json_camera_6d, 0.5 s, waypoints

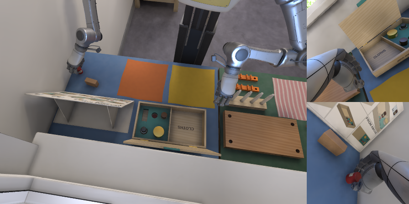R -457 -203 1067, -31 25 92, -47 80 -37, 27, tips 15 28 135, 25 72 136, 7 71 136, -11 67 132. L 313 -22 861, -1 41 91, 14 -90 41, 26, tips 15 -29 134, 25 -71 135, 6 -72 135, -11 -73 131. Base. Camera 926, 1 -42 -91
{"right": {"position": [-0.457, -0.203, 1.067], "rotation": [0.824, 0.551, 0.130, -0.474, 0.797, -0.373], "gripper": 0.027, "thumb": [0.015, 0.028, 0.135], "index": [0.025, 0.072, 0.136], "middle": [0.007, 0.071, 0.136], "ring": [-0.011, 0.067, 0.132]}, "left": {"position": [0.313, -0.022, 0.861], "rotation": [-0.989, -0.135, 0.052, 0.144, -0.900, 0.412], "gripper": 0.026, "thumb": [0.015, -0.029, 0.134], "index": [0.025, -0.071, 0.135], "middle": [0.006, -0.072, 0.135], "ring": [-0.011, -0.073, 0.131]}, "base": [0.000, 0.000, 0.000]}

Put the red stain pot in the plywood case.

{"right": {"position": [-0.453, -0.207, 1.053], "rotation": [0.824, 0.551, 0.130, -0.475, 0.797, -0.373], "gripper": 0.007, "thumb": [0.020, 0.067, 0.118], "index": [0.022, 0.047, 0.127], "middle": [0.005, 0.057, 0.131], "ring": [-0.011, 0.064, 0.132]}, "left": {"position": [0.314, -0.023, 0.860], "rotation": [-0.990, -0.133, 0.055, 0.144, -0.902, 0.406], "gripper": 0.027, "thumb": [0.015, -0.028, 0.133], "index": [0.025, -0.072, 0.135], "middle": [0.006, -0.072, 0.135], "ring": [-0.011, -0.073, 0.131]}, "base": [0.000, 0.000, -0.001]}
